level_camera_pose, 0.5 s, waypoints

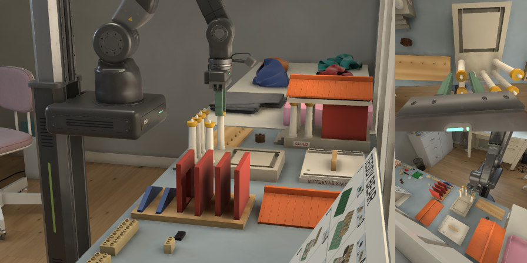R 63 370 1576, 0 100 1, -21 1 -98, 39. Base. Camera 521, 0 27 96, 100 1 0
R516593644500600501479501402039 B500500500

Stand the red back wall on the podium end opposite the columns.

R515580634500600500464501407036
